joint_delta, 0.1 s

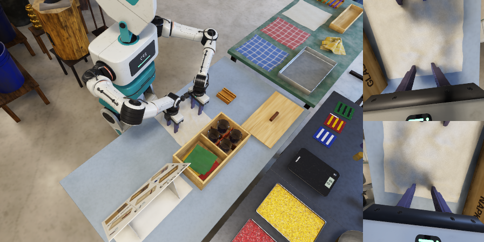R joints 106 18 -127 113 -87 55 16, 367 -74 14, 0 0 -100, 96 -29 0, 52. L joints 79 32 -95 104 78 -82 -34, 422 112 13, 0 0 -100, -96 29 0, 52. Torso joints 368. Base. Camera 757 -686 1211, -26 48 -84, 85 53 4

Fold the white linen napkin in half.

R498500499499499499500500 L498500498500497503500500 B500500500
